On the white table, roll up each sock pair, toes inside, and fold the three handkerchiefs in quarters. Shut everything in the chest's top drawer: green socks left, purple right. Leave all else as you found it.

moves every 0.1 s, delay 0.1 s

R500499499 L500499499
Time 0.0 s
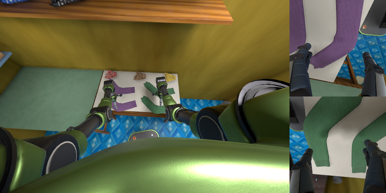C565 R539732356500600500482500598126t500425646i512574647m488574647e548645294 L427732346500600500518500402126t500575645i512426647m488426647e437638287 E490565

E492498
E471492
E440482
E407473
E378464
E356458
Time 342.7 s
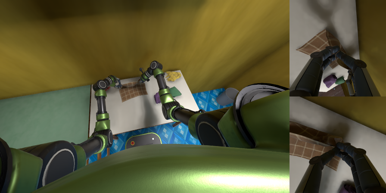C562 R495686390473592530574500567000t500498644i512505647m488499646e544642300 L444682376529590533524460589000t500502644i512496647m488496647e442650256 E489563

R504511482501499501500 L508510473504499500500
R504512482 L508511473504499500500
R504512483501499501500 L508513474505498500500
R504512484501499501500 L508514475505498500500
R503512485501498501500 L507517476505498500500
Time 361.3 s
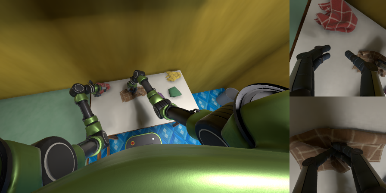C562 R473706375500600500596499528000t500487643i512496644m488497644e530637304 L408681356498596529584486552036t500527646i512474646m488474647e435649257 E489563

R501503499
R501499499
hold
hold
hold
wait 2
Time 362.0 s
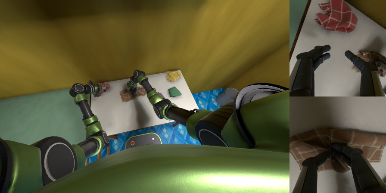C562 R473706375500600500596499528000t500487643i512496644m488497644e530637304 L408681356498596529584486552036t500527646i512474646m488474647e435649257 E489563

Ri500488493m500489494
Rt500506497i500502498m500503499
Rt500487502i500524503m500521503
Rt500477503i500538503m500535504
Rt500473503m500531503
Rt500483501i500527500m500526500
Ri500520499m500521499
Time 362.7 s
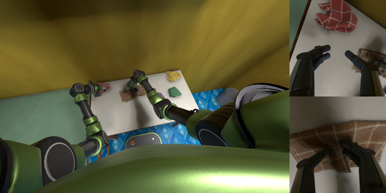C562 R473705375500600500596499528045t500465645i512528647m488527647e530637304 L408681356498596529584486552036t500527646i512474646m488474647e435649257 E489563

Ri500516499m500517499
Ri500509499m500512499
Ri500498501m500505500
Rt500503500m500497501
Rt500508499i500491500m500490500
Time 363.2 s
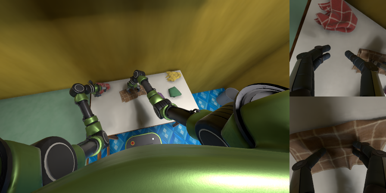C562 R473706375500600500596500528066t500462645i512543646m488545646e530637304 L408681356498596529584486552036t500527646i512474646m488474647e435649257 E489563

Rt500514498i500488499m500485500
Rt500513498i500488499m500487499
Rt500508499m500491500
Rt500488502i500504501m500503501
Rt500485502i500507501m500508501
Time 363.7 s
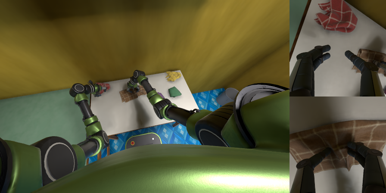C562 R473706375501600500596499528038t500476643i512531646m488531646e530637304 L408681356498596529584486552036t500527646i512474646m488474647e435649257 E489563

R501500500m500509501
R501500500t500493500i500505500m500508500
Rt500496500
R501500500i500503500m500505500
R501500500t500498501m500504501
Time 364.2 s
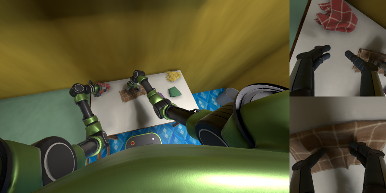C562 R473706375501600500596499528062t500460645i512538646m488540646e530637304 L408681356498596529584486552036t500527646i512474646m488474647e435649257 E489563

Rm500503501
R501500500m500502501
Ri500499500m500501501
hold
Rm500501500
R501500500
Rt500500499m500501500
Rm500500501
R500500500t500501499
Rt500501500m500499500
R500500500
